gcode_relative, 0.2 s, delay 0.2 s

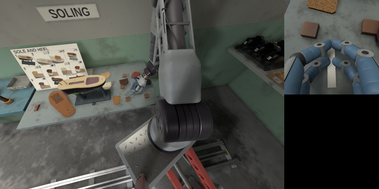R 648 -62 27, 16 65 -75, 97 -23 1, 0, tips 18 -6 147, 18 7 147, -18 8 147, -18 -10 147. Base. Camera 241 148 644, 45 -33 -83, -60 -80 0

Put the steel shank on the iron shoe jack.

G91 G1 X1.6 Y2.0 Z17.7 A0.2 B0.5 C0.5 S0.0
